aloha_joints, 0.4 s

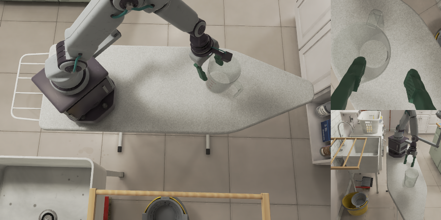R joints -57 34 111 -40 21 -85, 294 365 1080, 36 13 -92, 0 -99 -14, 60. Camera 456 3 1932, -18 17 -97, 69 73 0
[-1.000, 0.602, 1.929, -0.694, 0.373, -1.490, 0.60]

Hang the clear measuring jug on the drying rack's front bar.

[-0.992, 0.637, 1.923, -0.741, 0.346, -1.446, 0.60]
